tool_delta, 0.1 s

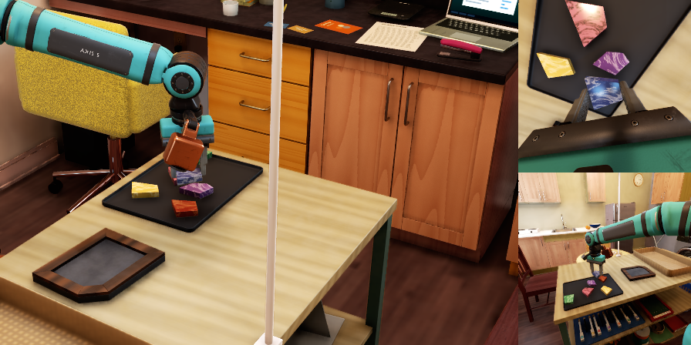R -142 838 1602, 0 100 0, 98 0 21, 54. Camera 1741, 1 46 89, 100 -2 0

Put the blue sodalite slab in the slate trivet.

R452449500501499518497
